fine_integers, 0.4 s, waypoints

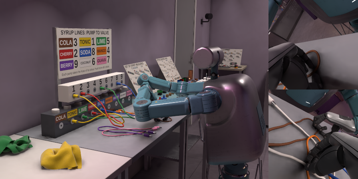R 567 -100 22, 5 7 -100, -72 69 1, 2, tips 16 38 125, 23 55 125, 7 56 125. L 445 -8 -4, 6 -7 -100, 63 78 -2, 8, tips 17 -31 106, 18 -63 108, 6 -43 75. Base. Camera -212 1672 520, 44 -88 -18, -89 -45 0
56738,-10037,2185,-12055,28182,708,245,1554,3830,12454,2346,5545,12497,682,5604,12511,44493,-755,-372,10233,28869,-674,758,1730,-3064,10619,1771,-6319,10763,623,-4324,7453,0,0,0

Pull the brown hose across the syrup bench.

56796,-10031,2046,-12050,28192,703,501,1468,3565,12530,2336,5546,12488,686,5620,12516,44521,-736,-414,10239,28870,-664,30,1730,-3564,10619,1771,-5818,10762,620,-4326,7466,5,3,0
